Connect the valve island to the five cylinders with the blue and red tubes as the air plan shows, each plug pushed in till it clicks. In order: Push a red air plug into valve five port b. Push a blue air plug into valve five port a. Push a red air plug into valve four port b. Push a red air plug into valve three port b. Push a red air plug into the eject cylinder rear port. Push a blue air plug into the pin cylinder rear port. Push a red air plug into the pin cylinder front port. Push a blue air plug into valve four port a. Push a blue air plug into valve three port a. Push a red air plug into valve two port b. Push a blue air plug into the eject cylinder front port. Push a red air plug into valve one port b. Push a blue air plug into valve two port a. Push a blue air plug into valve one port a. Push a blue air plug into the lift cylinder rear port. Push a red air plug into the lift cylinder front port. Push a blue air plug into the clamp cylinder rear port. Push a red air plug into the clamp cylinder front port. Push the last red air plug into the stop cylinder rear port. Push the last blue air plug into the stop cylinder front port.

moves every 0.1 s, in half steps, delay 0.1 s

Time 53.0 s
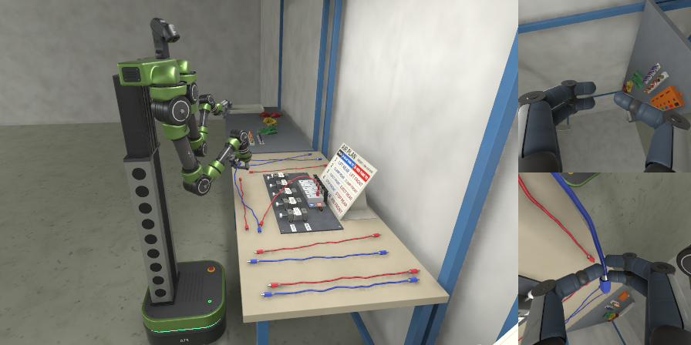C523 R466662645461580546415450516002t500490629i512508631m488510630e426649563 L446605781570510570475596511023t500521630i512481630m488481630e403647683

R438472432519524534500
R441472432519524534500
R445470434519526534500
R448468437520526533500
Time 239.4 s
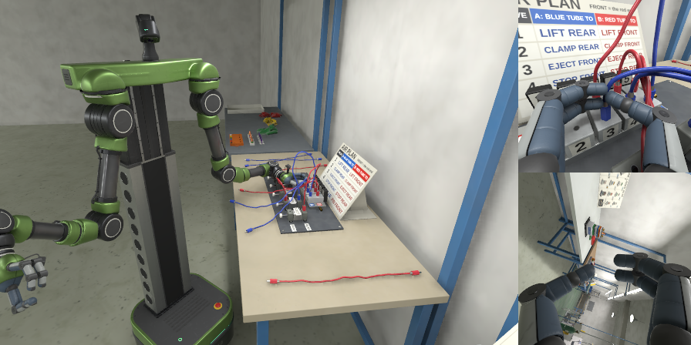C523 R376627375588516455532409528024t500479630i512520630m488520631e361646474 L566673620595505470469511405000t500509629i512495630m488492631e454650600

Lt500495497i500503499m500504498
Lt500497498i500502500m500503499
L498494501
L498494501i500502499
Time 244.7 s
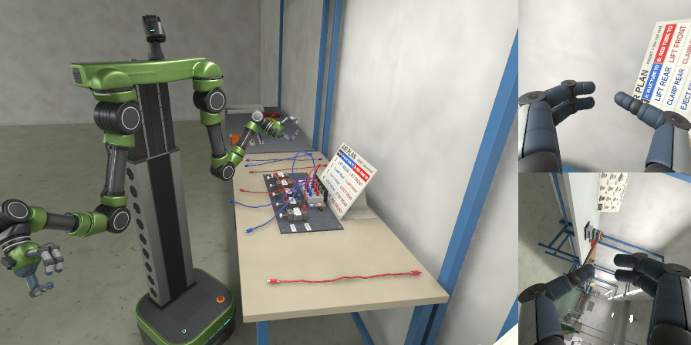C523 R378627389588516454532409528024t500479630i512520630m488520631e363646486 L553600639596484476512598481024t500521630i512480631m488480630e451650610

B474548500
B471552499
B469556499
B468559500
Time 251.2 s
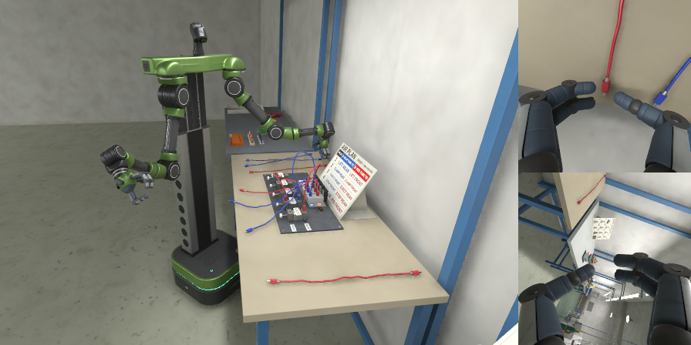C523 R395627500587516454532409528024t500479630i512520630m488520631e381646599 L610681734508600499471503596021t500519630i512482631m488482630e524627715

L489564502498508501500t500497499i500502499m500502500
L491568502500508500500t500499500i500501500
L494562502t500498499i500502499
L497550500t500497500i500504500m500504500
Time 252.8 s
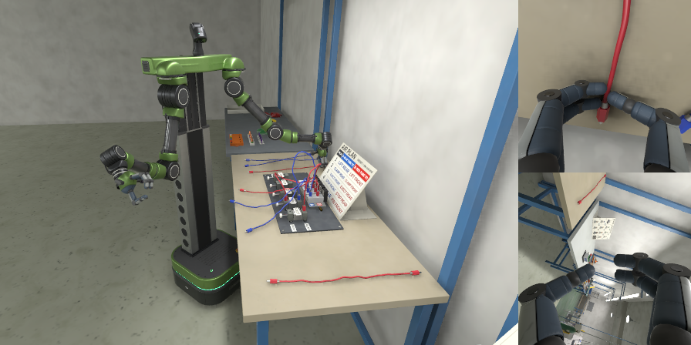C523 R395627500587516454532409528024t500479630i512520630m488520631e381646599 L609698734508600499476503597004t500512629i512495632m488489631e524627715

L497460503t500494496i500505496m500505497
L498442501m500505498
L498452501t500497498i500503498m500502499
L497474500
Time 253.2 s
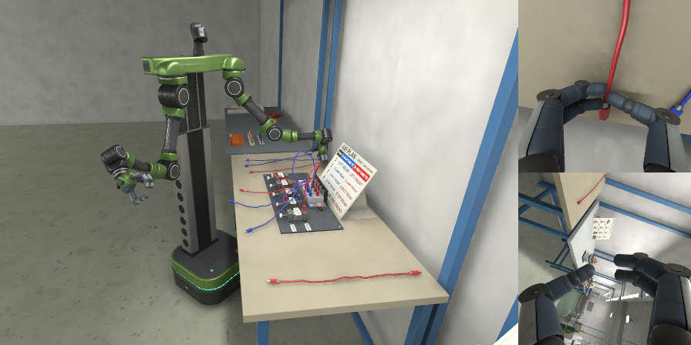C523 R395627500587516454532409528024t500479630i512520630m488520631e381646599 L609691734508600499476503597002t500511629i512494631m488491630e522629715

hold
hold
hold
L496472495489502494500
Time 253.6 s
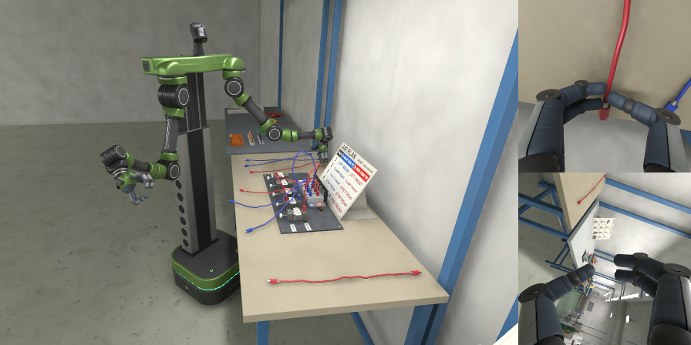C523 R395627500587516454532409528024t500479630i512520630m488520631e381646599 L608689734507600499476503597002t500512629i512494631m488491630e522629715

L491442489481502487500
L476418476472504479500
L463412460466504476500i500504498
L449418444464506473500t500496498m500502499
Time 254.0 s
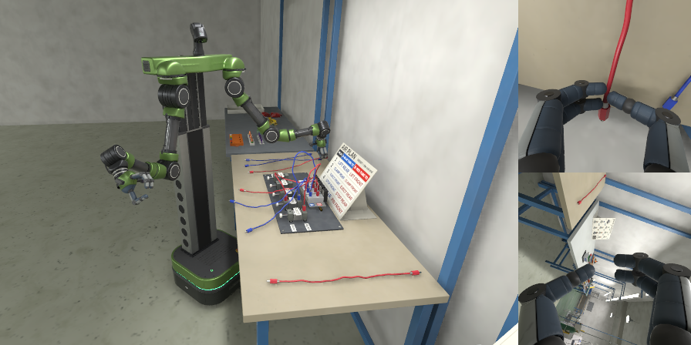C523 R395627500587516454532409528024t500479630i512520630m488520631e381646599 L607679731516598487478517596002t500512629i512494631m488491630e517632716

L437428430462506472500t500495497i500505497m500503499
L425440422462506472500t500494497
L417448416461506473500i500506497
L413452414462506474500t500493496i500506496m500504498
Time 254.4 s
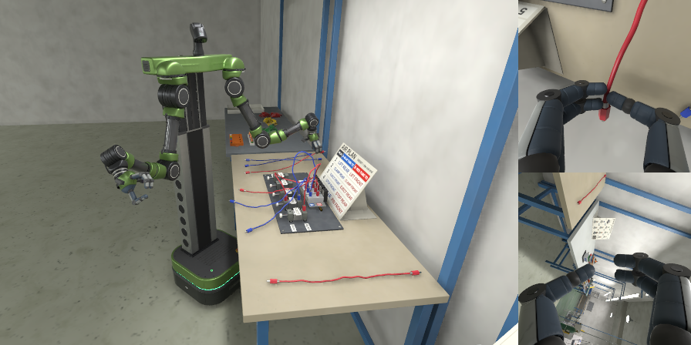C523 R395627500587516454532409528024t500479630i512520630m488520631e381646599 L596666718532588465487541590001t500511629i512494631m488491630e503641716

L410454414461506476500
L408454415460506479500
L407454416459506483500
L408452418457506487500
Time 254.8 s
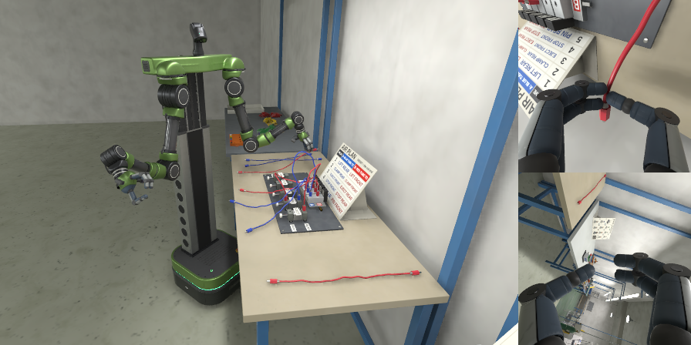C523 R395627500587516454532409528024t500479630i512520630m488520631e381646599 L580658702543572445497561579000t500511628i512495631m488492630e484648715

L410452417458506491500
L413454414459508496500
L413458411459510498500
L415462410459512504500
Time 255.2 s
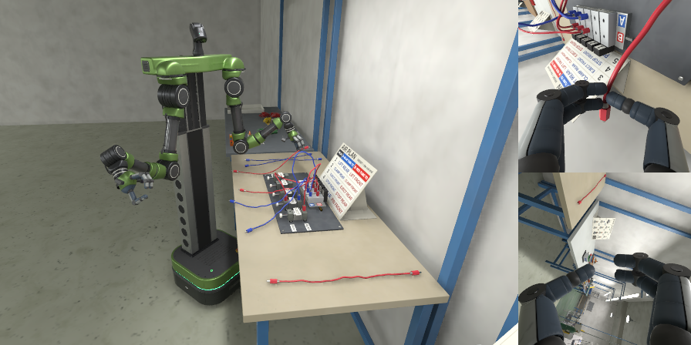C523 R395627500587516454532409528024t500479630i512520630m488520631e381646599 L564649686544554428504579562000t500511628i512495631m488492630e468651714

L415466407458514507500
L416468406459516511500i500506497
L416470406459516514500
L418470407460518518500
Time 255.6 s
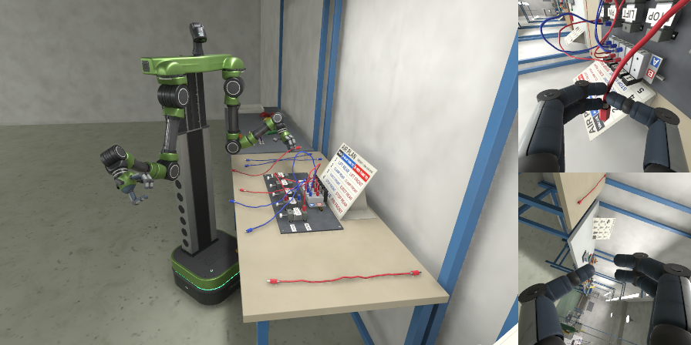C523 R395627500587516454532409528024t500479630i512520630m488520631e381646599 L549642668536537414504591541000t500510628i512495631m488492630e456651713

L418466407462520520500
L419462409463524521500
L421456412464524523500
L425450416467526526500
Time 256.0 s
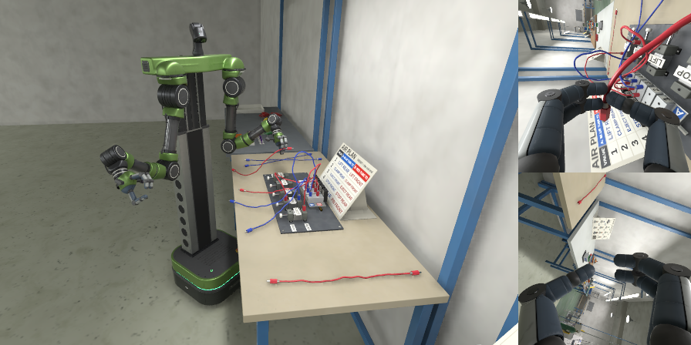C523 R395627500587516454532409528024t500479630i512520630m488520631e381646599 L534635651521519404497598519000t500511628i512495631m488492630e450651715

L428442419468526527500
L432434424471528528500
L434428430472528529500
L440418436474526531500
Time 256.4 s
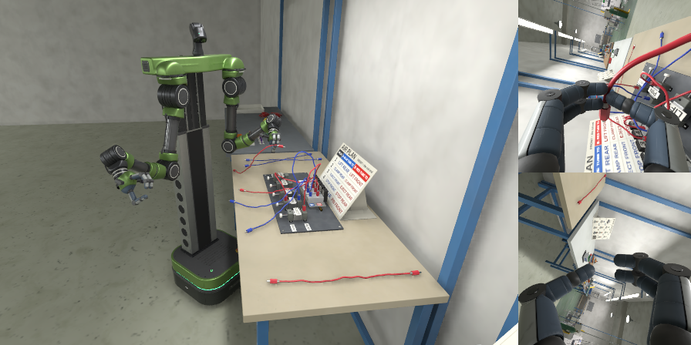C523 R395627500587516454532409528024t500479630i512520630m488520631e381646599 L520624637504503400482598502000t500511628i512495631m488492630e451651716

L443410440475526532500
L450400448478524535500
L458398457480522538500
L481416474487512540500
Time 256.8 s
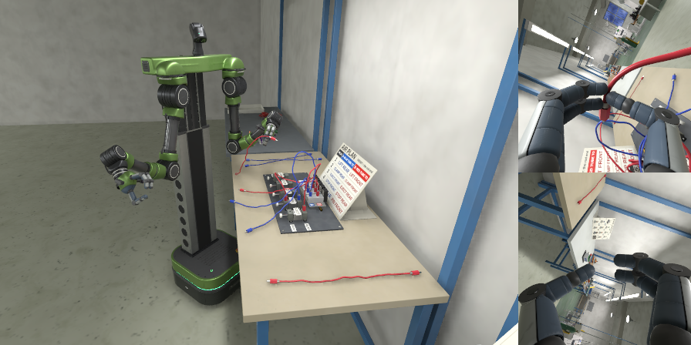C523 R395627500587516454532409528024t500479630i512520630m488520631e381646599 L510607626491488401463592492000t500511628i512495630m488492630e460651714

L503444492494502539500
L510472502498498528500
L507488505t500496498i500504498m500502499
Lt500498499i500503499m500501500
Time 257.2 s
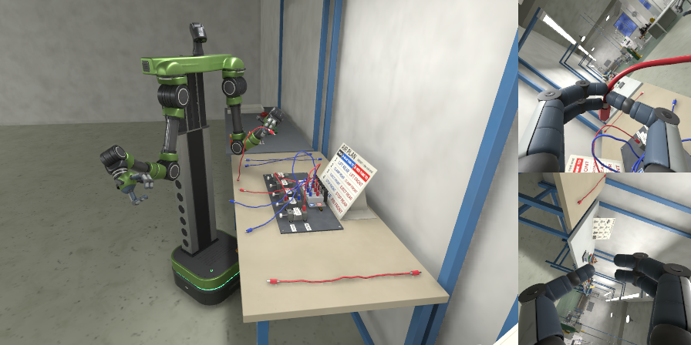C523 R395627500587516454532409528024t500479630i512520630m488520631e381646599 L510598623492483402444582490000t500511628i512495631m488492630e468651710

hold
hold
hold
hold
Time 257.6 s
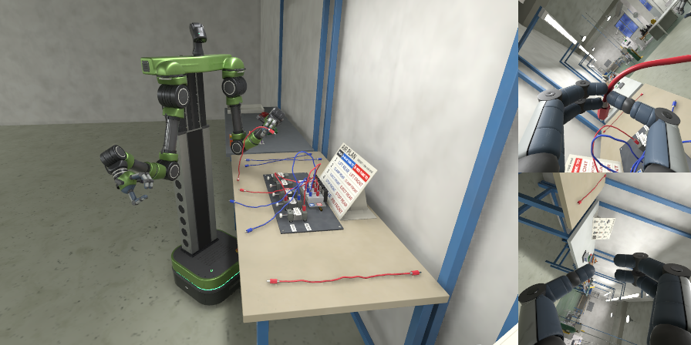C523 R395627500587516454532409528024t500479630i512520630m488520631e381646599 L510598623492482402443582490001t500511629i512495631m488491630e468651710

L501498504
hold
hold
hold
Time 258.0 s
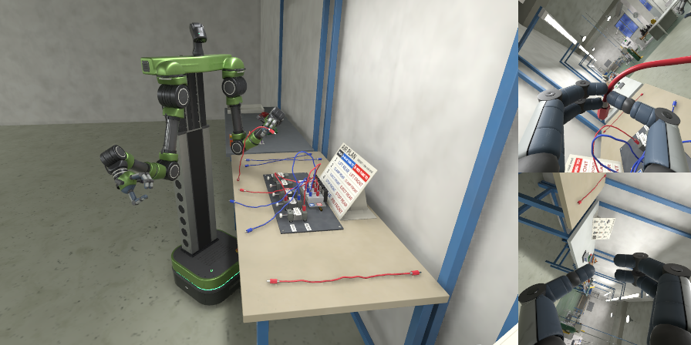C523 R395627500587516454532409528024t500479630i512520630m488520631e381646599 L510598624492482402443582490001t500511629i512495631m488491630e468651710

hold
L527524513502490514500
L555550524504480526500
L574570531503474534500
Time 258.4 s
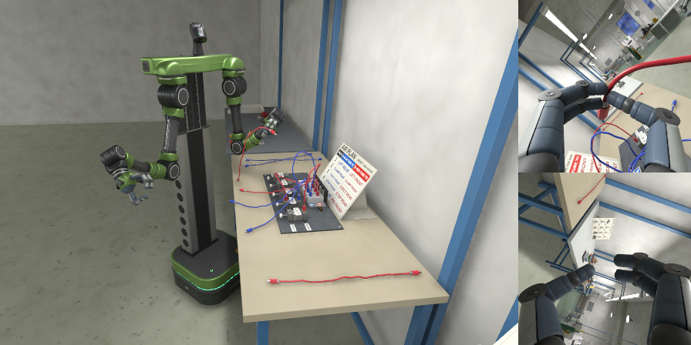C523 R395627500587516454532409528024t500479630i512520630m488520631e381646599 L513600624495483402440579489001t500511629i512495631m488491630e467651710

L578576533502472536500
L580580531499470535500
L580582531497468537500t500496498i500503498m500502499
L581584530496468535500t500495497i500504497m500503498
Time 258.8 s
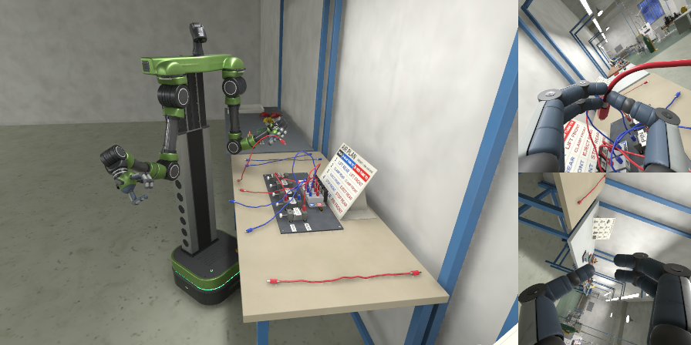C523 R395627500587516454532409528024t500479630i512520630m488520631e381646599 L528614630516484403427565478001t500511629i512495631m488491630e461651713

L581584530496468535500
L583582529496468535500t500494497i500505497m500504498
L583580526496468535500t500493497
L585580522495468534500i500506497m500505498
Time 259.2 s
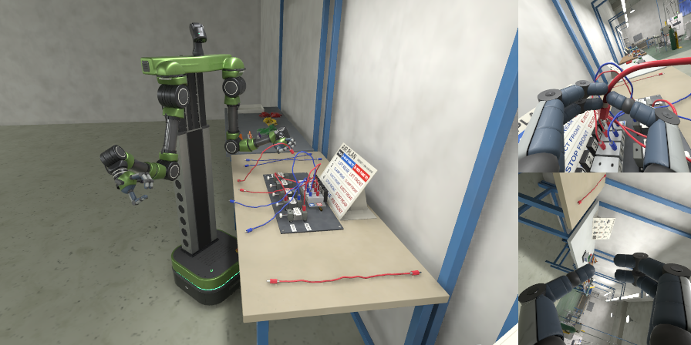C523 R395627500587516454532409528024t500479630i512520630m488520631e381646599 L543629634538488408421547461000t500511629i512495631m488491630e456651715

L587580515495468534500t500493496
L589578505496470535500
L590578497494470536500
L586580487494470536500
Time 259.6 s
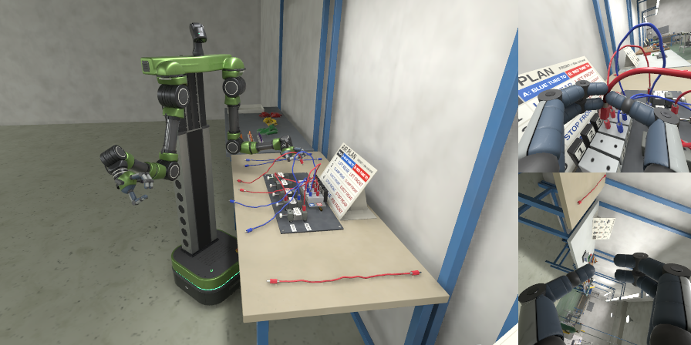C523 R395627500587516454532409528024t500479630i512520630m488520631e381646599 L560644636556495417421529445000t500510629i512495631m488492630e458651714

L575582480494470536500
L557576480495474531500
L535562483497480527500
L518546490499486520500
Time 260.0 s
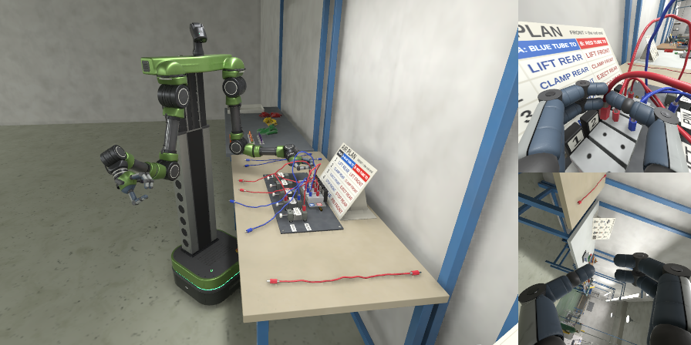C523 R395627500587516454532409528024t500479630i512520630m488520631e381646599 L573658633569505428428510432000t500510629i512495631m488492630e464651712

L509532495499490514500
L504520499t500495497i500505497m500503498
L503510500498496504500t500497499i500503498m500502499
L501504502500498503500
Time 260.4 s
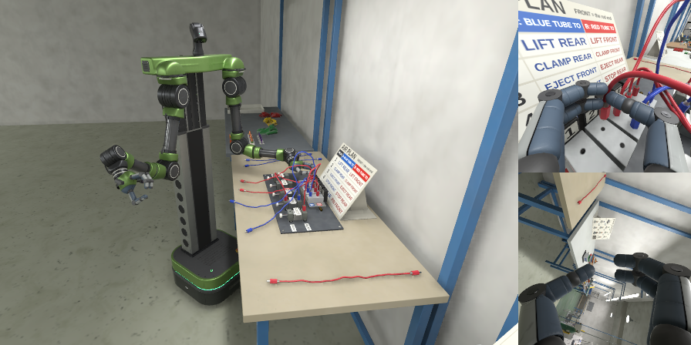C523 R395627500587516454532409528024t500479630i512520630m488520631e381646599 L575664632573510432431504427000t500510629i512495631m488492630e465651712

hold
L498498501
hold
hold
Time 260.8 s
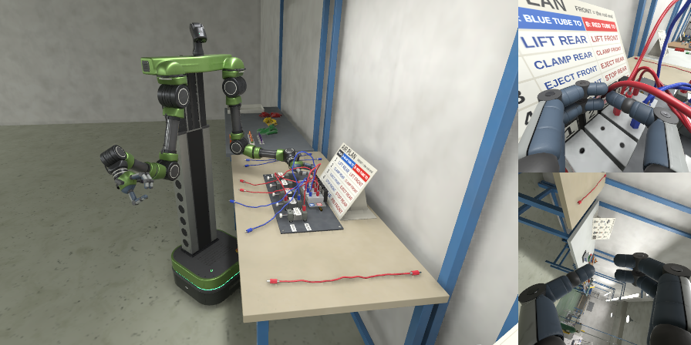C523 R395627500587516454532409528024t500479630i512520630m488520631e381646599 L575665632573511432432504427000t500510629i512495631m488493629e465651712

Li500504498
hold
Lt500496498m500501500
hold
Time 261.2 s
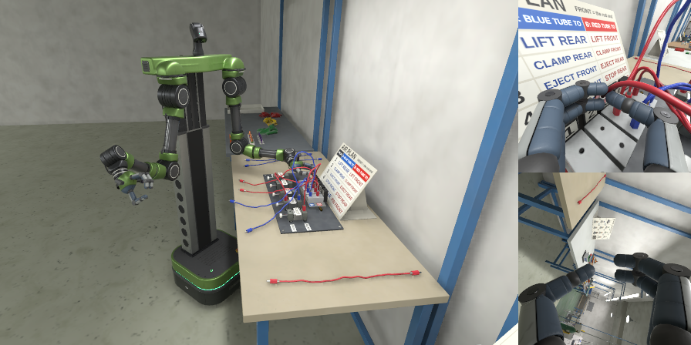C523 R395627500587516454532409528024t500479630i512520630m488520631e381646599 L575665632573511432432504427000t500510629i512495631m488494629e465651712

hold
Li500505498
hold
Lm500501500
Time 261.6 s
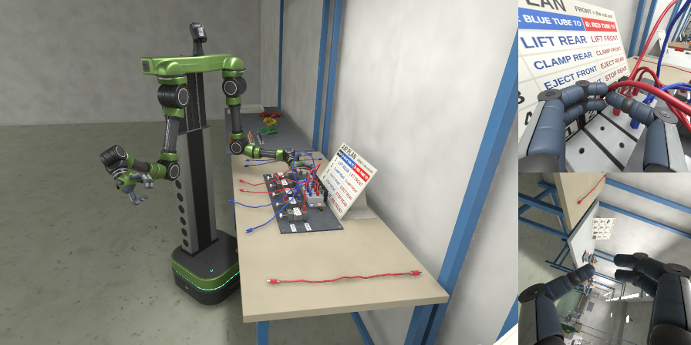C523 R395627500587516454532409528024t500479630i512520630m488520631e381646599 L575665632573511432432504427000t500510629i512495631m488494629e465651712

Lt500496498
hold
Lt500497498i500504498
hold
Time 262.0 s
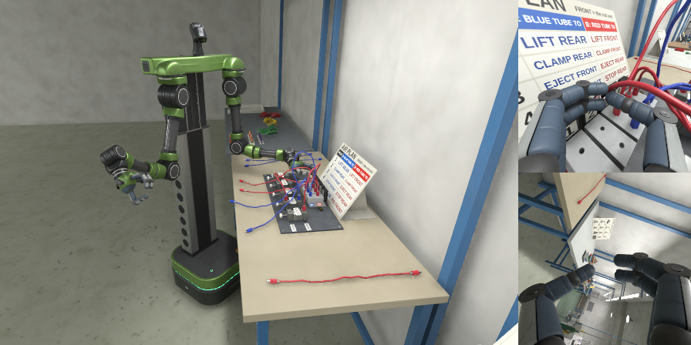C523 R395627500587516454532409528024t500479630i512520630m488520631e381646599 L575665632573511432432504427000t500510629i512496631m488495629e465651712

L500490506503502495500m500499500
L499476508508506488500
L499460514514510480500
L499446520519512473500
